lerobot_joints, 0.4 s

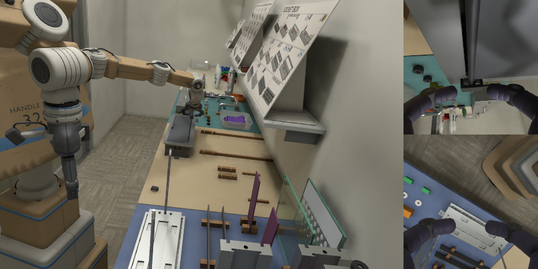R joints 142 30 -118 115 -73 38 34, 345 -237 281, 1 -1 -100, -71 70 -1, 33, tips 0 -25 130, 0 24 131. L joints 76 61 -94 24 -63 -29 69, 277 836 79, -23 65 -73, -96 -29 4, 33, tips 0 27 131, 0 -23 131. Torso joints 474. Base. Camera 680 -611 627, -20 89 -40, 95 27 12
{"right_j1.pos": 141.8, "right_j2.pos": 30.3, "right_j3.pos": -117.5, "right_j4.pos": 114.7, "right_j5.pos": -72.9, "right_j6.pos": 38.0, "right_j7.pos": 34.5, "right_grip.pos": 26, "right_thumb_x.pos": 0.0, "right_thumb_y.pos": -25.1, "right_thumb_z.pos": 130.5, "right_index_x.pos": 0.0, "right_index_y.pos": 24.1, "right_index_z.pos": 130.8, "left_j1.pos": 76.2, "left_j2.pos": 60.6, "left_j3.pos": -93.5, "left_j4.pos": 23.6, "left_j5.pos": -63.4, "left_j6.pos": -29.1, "left_j7.pos": 68.6, "left_grip.pos": 26, "left_thumb_x.pos": 0.0, "left_thumb_y.pos": 26.6, "left_thumb_z.pos": 131.0, "left_index_x.pos": 0.0, "left_index_y.pos": -23.0, "left_index_z.pos": 130.9, "t1.pos": 473.8, "forward.pos": 0.0, "left.pos": 0.0, "turn_left.pos": 0.0}

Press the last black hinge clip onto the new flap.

{"right_j1.pos": 141.8, "right_j2.pos": 30.3, "right_j3.pos": -117.5, "right_j4.pos": 114.7, "right_j5.pos": -72.9, "right_j6.pos": 38.0, "right_j7.pos": 34.5, "right_grip.pos": 26, "right_thumb_x.pos": 0.0, "right_thumb_y.pos": -24.8, "right_thumb_z.pos": 130.6, "right_index_x.pos": 0.0, "right_index_y.pos": 23.7, "right_index_z.pos": 130.8, "left_j1.pos": 77.7, "left_j2.pos": 61.9, "left_j3.pos": -93.7, "left_j4.pos": 26.3, "left_j5.pos": -65.0, "left_j6.pos": -30.3, "left_j7.pos": 69.6, "left_grip.pos": 26, "left_thumb_x.pos": 0.0, "left_thumb_y.pos": 25.6, "left_thumb_z.pos": 130.4, "left_index_x.pos": 0.0, "left_index_y.pos": -25.3, "left_index_z.pos": 130.9, "t1.pos": 473.8, "forward.pos": 0.0, "left.pos": 0.0, "turn_left.pos": 0.0}
